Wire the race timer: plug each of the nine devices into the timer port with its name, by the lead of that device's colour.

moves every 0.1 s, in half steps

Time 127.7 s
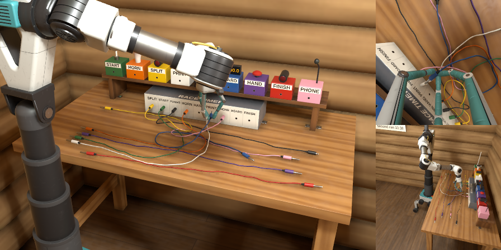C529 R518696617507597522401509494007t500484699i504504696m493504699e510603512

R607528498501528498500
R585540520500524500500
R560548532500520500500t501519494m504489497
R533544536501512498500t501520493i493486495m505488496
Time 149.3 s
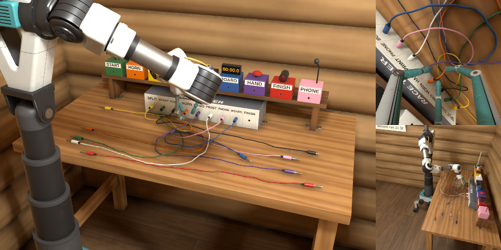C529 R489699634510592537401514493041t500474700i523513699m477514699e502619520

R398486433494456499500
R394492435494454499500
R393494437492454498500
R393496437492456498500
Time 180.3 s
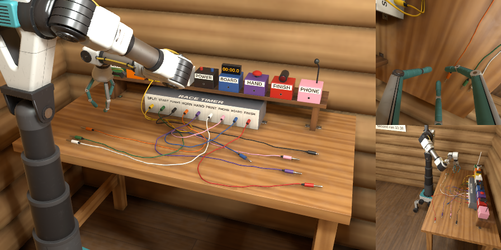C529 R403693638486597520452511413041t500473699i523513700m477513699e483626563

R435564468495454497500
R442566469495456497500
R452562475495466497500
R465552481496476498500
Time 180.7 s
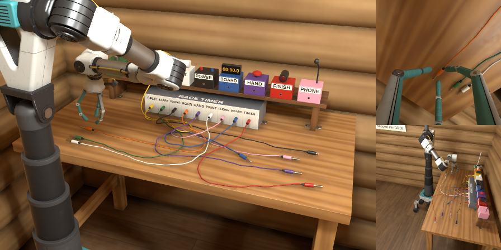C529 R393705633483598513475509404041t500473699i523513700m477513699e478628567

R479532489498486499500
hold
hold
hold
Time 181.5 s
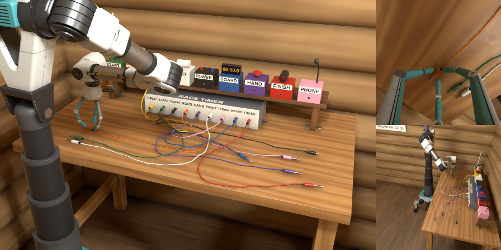C529 R391712631483598513474508404031t500479699i518511700m480512699e475631566

R496532495t500501500i499500500m499500500
R496528498t500508497i489494496m510494497
R496522498500502500500t500501500i499500500m501499500
R496520498t500503499i496497499m504498499
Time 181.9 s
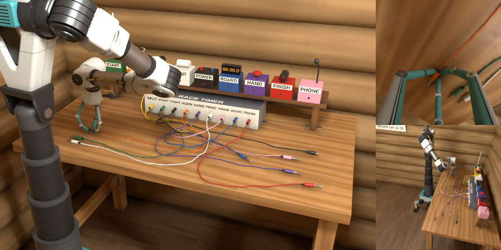C529 R391716631483598514471508405018t500483698i510506696m485509698e474634565

Rt500497502i507504504m497502502
R496512500t500502501i503501504m502499501
Rt500497501i508504504
Rm504498501
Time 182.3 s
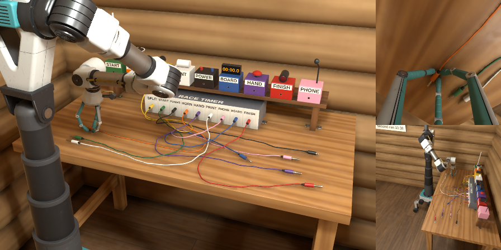C529 R391716631483598514470509405017t500483699i509506696m486508699e474634565

Rm504498500
hold
Rm504497500
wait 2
Rm504497500
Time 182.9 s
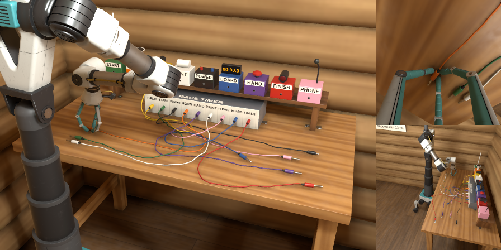C529 R391716631483597514471508405018t500480699i511505696m488507699e473634565

Rm504497500
Rm504497500
Rm504498500
Rm504498500
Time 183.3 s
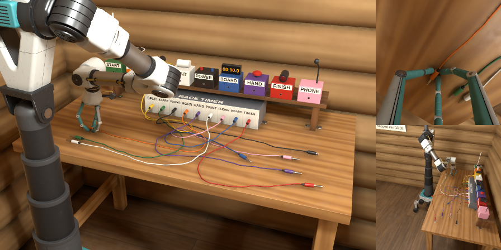C529 R391716631483597514471508405016t500480699i511505696m490505699e473634565

Rm504498500
hold
Rm505498500
hold
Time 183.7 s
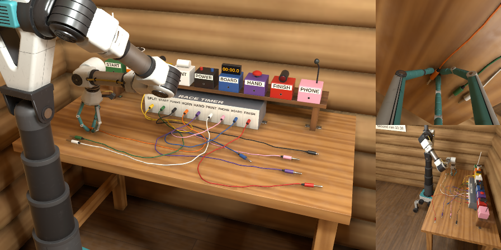C529 R390716631483597514471508405016t500480699i511505696m491505700e473634565

hold
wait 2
Rm505497500
hold
hold
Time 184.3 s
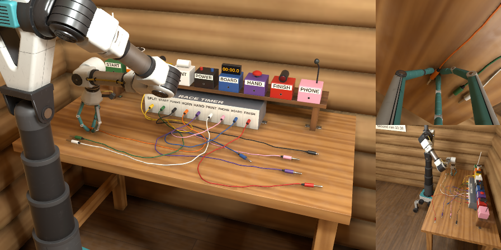C529 R390716631482597514471508405016t500480699i512505696m492505700e474634565

Rm506497499
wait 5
Rt500505499i498501501m508496497
Rt500518494i483492495m523487489
Rt500529488i470484486m536480479
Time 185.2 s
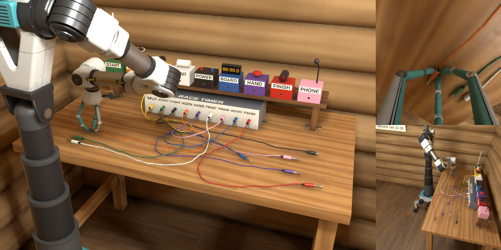C529 R390716631482597514471508405011t500482699i508505696m494504698e474634565

Rt500531487i470482484m539478477
Rt500531487i475481485m536477479
Rt500530488i473482485m535477480
hold
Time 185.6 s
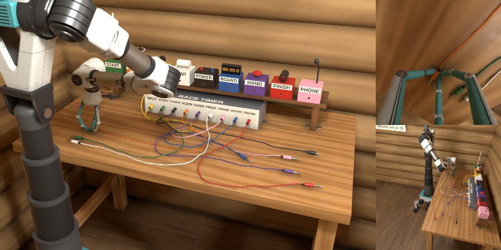C529 R390716632482597514471508405005t500484698i504504695m496504697e473634565

Rm534477480
hold
Rt500515495i486491494m518488492
R504506497t500501500i500500501m501500500
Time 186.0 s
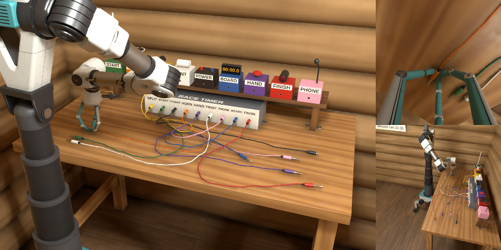C529 R390716631482597514471508405006t500483698i504505695m496504697e474634565

R504504497t500499500i501500500m499500500
R502504496t500499500i501501500m499501500
R500494496t500501499i500500499m501500500
R500478496t500500499i501500500m500501500
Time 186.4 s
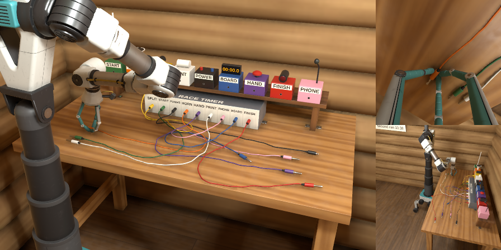C529 R391716631483598514471508405011t500481698i505506695m494505698e474634564

R498462499t500493500i509504501m491505501
R497452501t500488501i514506502m482509501
R498460499t500490502i514506503
R498474499t500498501m492504501
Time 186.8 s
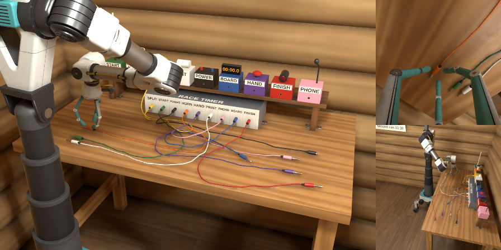C529 R391709631483598514471508405041t500469699i520512698m477513699e475632566

Rt500503501i504502502
Rt500504500i502501501
hold
Ri501500500
R497504501t500505500i496497500m504498500
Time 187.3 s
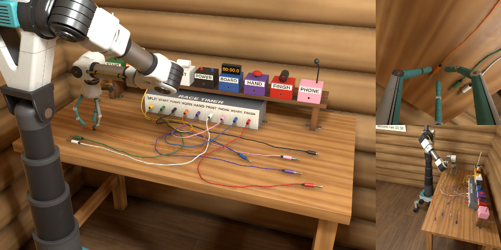C529 R391708631483598514471508405040t500474699i522513699m477513699e476631566

R499514502500498500500
R500524504t500505500m504498500
R500530504500496500500t500501500m500499500
R500532504t500509498i489494497m510494497
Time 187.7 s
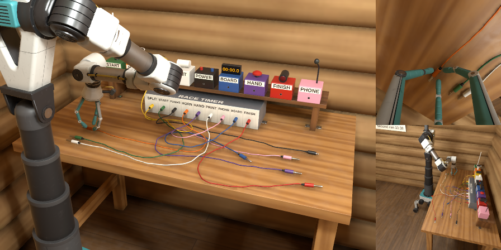C529 R391712632483598513472508404029t500479699i518510699m481511699e475632566

R499530502t500502500i499499500m501499500
R499526502t500506498i493496498m508496498
R497520501t500497501i505503502m497502502
R498516499t500497501
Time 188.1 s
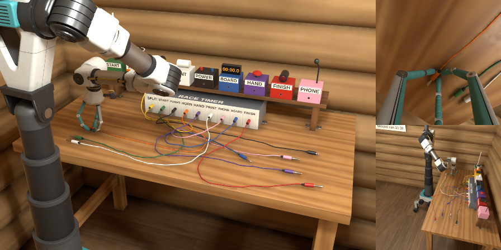C529 R392716632483598513473508404018t500482699i509506696m486509699e474633565

R496514498m499500502
Rm504498500
R498514499498500499500i507503504m504497500
R498514499i507504504m505497500
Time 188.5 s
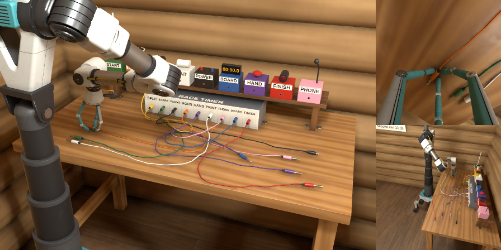C529 R391716632483598513473508404018t500481699i510506696m486508700e474633566

hold
Rm505498500
Rm505498500
hold
Rm505497500
R501514498
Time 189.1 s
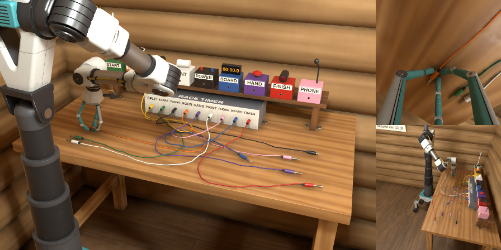C529 R391716632482598513473508404017t500481699i511505696m488507700e474633566

Rm505497499
Rm506497499
hold
Rm505498500
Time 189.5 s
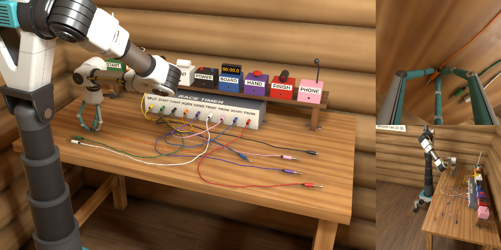C529 R391716632482598513473508404016t500481699i511505696m490505700e474633566

Rm505498500
hold
Rm505498500
hold
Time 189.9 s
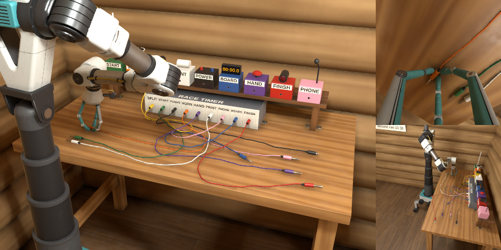C529 R391716632482598513473508404016t500480700i511505696m490505700e474633566

Rm506497500
hold
hold
Rm506497499
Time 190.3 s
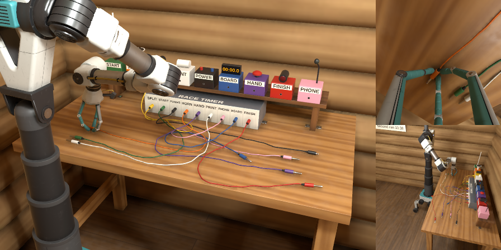C529 R391716632482597513473508404016t500480700i512505697m491505700e474633566

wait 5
Rt500506498i497500500m509495496
Rt500518494i482491494m524486488
Rt500529488i469483486m537479479
Rt500532486i469481483m539478477
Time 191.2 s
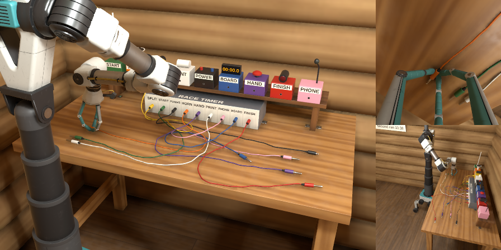C529 R391716633482597513473508404006t500483698i505504695m497504697e474633566

Ri472482484m534478480
hold
Rt500530488m533477481
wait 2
R502508496t500516495i486491493m517488492
